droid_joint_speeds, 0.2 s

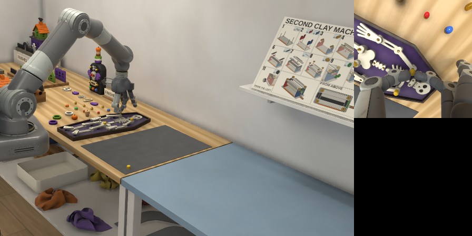R joints -18 39 12 86 -27 66 -27, 613 277 43, 0 0 -100, 75 66 0, 7, tips 0 -17 158, 30 110 168, 0 13 160, -30 115 165. Torso joints 646. Base. Camera -276 -1666 786, 50 80 -34, 86 -51 7

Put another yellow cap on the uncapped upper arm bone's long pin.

[0.00, 0.03, 0.00, -0.01, 0.00, -0.03, 0.01, 1.00, 0.000, 0.000, 0.000, 0.000, 0.000, 0.000, 0.000, 0.000, 0.000, 0.000, 0.000, 0.000, 0.000, 0.000, 0.000, 0.00]
